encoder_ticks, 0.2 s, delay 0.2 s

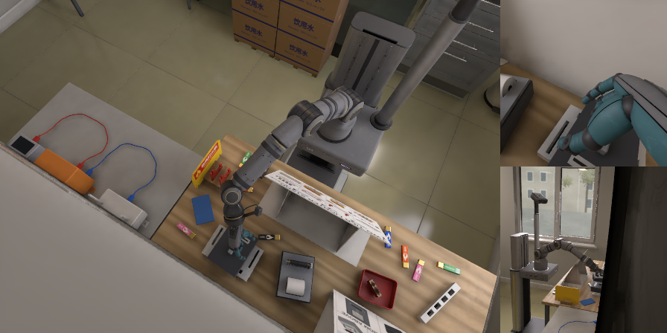R joints 22 52 3 62 49 49 -38, 650 -65 130, -4 53 -85, 100 3 -4, 38, tips 13 5 105, 13 74 105, 6 37 62. Torso joints 579. Base. Camera 786 12 1175, -35 -19 -92, -49 87 1
2295,2642,2085,2757,2604,2611,1615,38,13,5,105,13,74,105,6,37,62,579,0,0,2048

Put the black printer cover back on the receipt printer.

2359,2760,2073,2588,2619,2653,1651,37,13,5,105,13,73,105,6,36,62,579,0,0,2048
